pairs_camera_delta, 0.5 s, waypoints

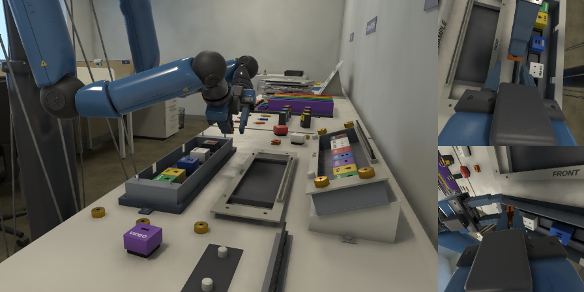R 22 -53 902, 19 51 84, -20 86 -47, 13. L 39 -53 950, -21 87 -45, -96 -10 26, 42. Base. Camera 1118, 2 -96 -27

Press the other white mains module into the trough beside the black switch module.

R: position x=-52 y=-7 z=+26 rotation rx=-21.8 ry=-24.2 rz=-22.3 grip=-4 | L: position x=+76 y=-14 z=+80 rotation rx=+16.5 ry=-19.6 rz=+4.6 grip=+24 | base forward=+0 left=+0 turn_left=+0.0
